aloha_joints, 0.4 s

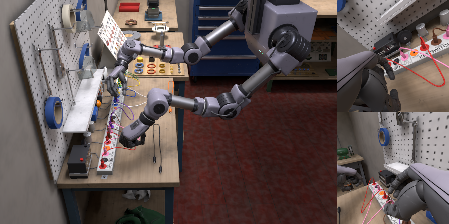R joints 50 -3 58 54 -76 -13, 691 -41 178, -19 68 -71, 87 45 20, 22, tips 15 28 124, 22 66 126, 5 65 125, -11 40 66, -27 38 59. L joints 35 -6 74 -9 -73 6, 669 235 86, -1 1 -100, -100 -8 0, 10, tips 15 -29 108, 22 -64 110, 5 -44 74, -11 -40 66, -27 -38 59. Torso joints 523. Base. Camera 742 1337 1000, -16 -81 -56, -98 19 0
[0.617, -0.098, 1.290, -0.158, -1.271, 0.104, 0.11, 0.015, -0.029, 0.108, 0.022, -0.064, 0.110, 0.005, -0.044, 0.074, -0.011, -0.040, 0.066, -0.027, -0.038, 0.059, 0.876, -0.053, 1.004, 0.942, -1.323, -0.220, 0.23, 0.015, 0.028, 0.124, 0.022, 0.066, 0.126, 0.005, 0.065, 0.125, -0.011, 0.040, 0.066, -0.027, 0.038, 0.059, 0.523, 0.000, 0.000, 0.000]

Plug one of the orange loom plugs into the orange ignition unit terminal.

[0.614, -0.101, 1.292, -0.159, -1.272, 0.104, 0.11, 0.015, -0.029, 0.108, 0.023, -0.065, 0.110, 0.005, -0.044, 0.073, -0.012, -0.040, 0.065, -0.027, -0.038, 0.060, 0.873, -0.051, 1.009, 0.942, -1.325, -0.218, 0.23, 0.015, 0.028, 0.124, 0.022, 0.066, 0.126, 0.005, 0.066, 0.125, -0.011, 0.040, 0.066, -0.027, 0.038, 0.060, 0.523, -0.014, -0.024, -0.004]
